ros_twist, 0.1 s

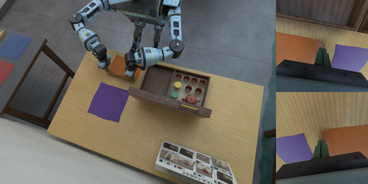R 596 -107 66, 17 1 -99, -98 5 -17, 2. L 606 111 67, 17 -1 -99, 98 -5 17, 2. Base. Camera 1070 459 1222, -30 -22 -93, -33 94 -11

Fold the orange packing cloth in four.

right_twist: {linear: {x: -0.073, y: 0.005, z: 0.049}, angular: {x: 0.05, y: -0.28, z: 0.00}}
right_gripper: {position: 0.001}
left_twist: {linear: {x: -0.067, y: 0.003, z: 0.041}, angular: {x: -0.01, y: -0.23, z: 0.01}}
left_gripper: {position: 0.001}
cmd_vel: {linear: {x: 0.000, y: 0.000}, angular: {z: 0.00}}
